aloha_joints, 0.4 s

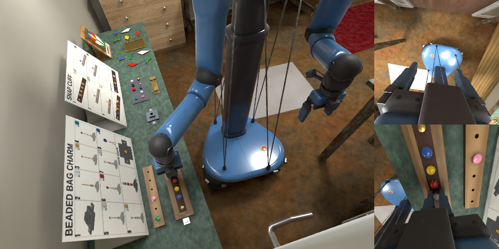R joints 44 -2 96 0 -94 -48, 330 -457 33, 0 0 -100, 7 -100 0, 16. L joints -25 -17 130 0 -113 25, 293 115 143, 0 0 -100, 0 -100 0, 94. Torso joints 770. Base. Camera 668 -386 817, -57 4 -82, 22 97 -11
[-0.440, -0.300, 2.270, 0.000, -1.970, 0.440, 1.00, 0.766, -0.028, 1.670, -0.003, -1.643, -0.833, 0.17, 0.770, 0.000, 0.000, 0.000]

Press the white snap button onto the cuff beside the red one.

[-0.441, -0.300, 2.269, 0.000, -1.969, 0.441, 1.00, 0.766, -0.027, 1.669, -0.003, -1.641, -0.833, 0.36, 0.771, 0.000, 0.000, 0.000]
